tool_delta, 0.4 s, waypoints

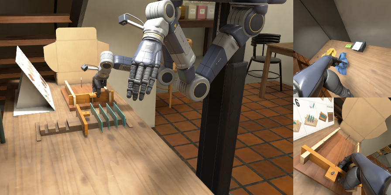R -247 506 1441, -4 100 0, -40 -2 91, 19, tips 15 30 124, 24 64 125, 6 64 125, -10 40 61, -22 39 57. L -24 256 793, -15 99 4, 18 -2 98, 96, tips 15 12 123, 21 -106 124, 4 -106 125, -13 -107 122, -28 -104 102. Base. Camera 1328, 1 34 94, 100 -3 0

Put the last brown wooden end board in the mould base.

R503501431500500500501t500499501i500500500m500500500r500501504l501500502 L500500500 B500500500
